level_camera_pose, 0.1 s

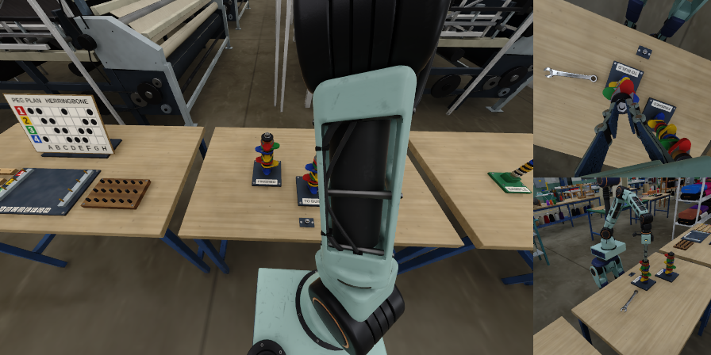R 209 440 482, -1 100 0, -84 -1 -55, 18. Base. Camera 1542, 0 78 62, 100 0 0
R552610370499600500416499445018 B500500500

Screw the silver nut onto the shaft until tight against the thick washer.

R552610370500600499400500491013
